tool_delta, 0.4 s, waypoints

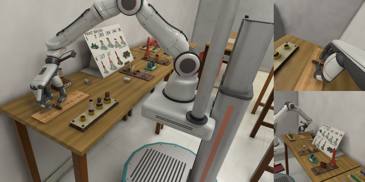R -337 515 723, 30 94 -16, -48 0 -88, 14, tips 24 41 155, 25 92 156, 9 62 105, -14 57 94, -30 56 84. Base. Camera 535, 4 49 87, 100 -8 0

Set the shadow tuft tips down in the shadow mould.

R494501514500500500493t500505500i500495500m500500500r499500500l500500501 B500500500
